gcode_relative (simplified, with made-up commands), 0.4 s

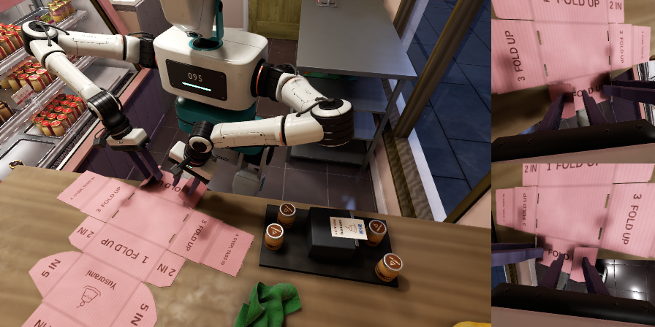R 362 -66 52, 0 37 -93, 1 -93 -37, 44. L 362 52 52, 0 -37 -93, 1 -93 37, 44. Base. Camera 811 452 767, -63 -27 -73, -40 91 1

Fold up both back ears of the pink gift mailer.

T1 G91 G1 X0.1 Y-26.6 Z11.0 A-8.0 B0.0 C0.0 S44.4
T2 G91 G1 X0.1 Y25.9 Z10.9 A8.3 B-0.1 C-0.1 S43.8
